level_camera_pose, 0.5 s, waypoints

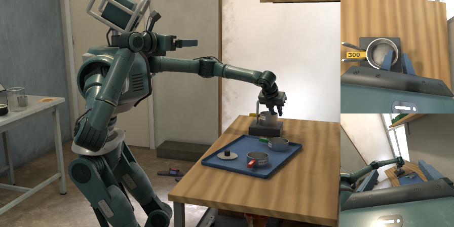R 32 146 1458, 74 7 67, 67 4 -74, 110. L 466 521 1900, 33 82 47, 83 -2 -56, 26. Base. Camera 626, -1 26 97, 100 3 0
R508536615574507567567504426110 L617630725533582547583498444026 B500500500

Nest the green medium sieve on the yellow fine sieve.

L613612721541581541571499430042
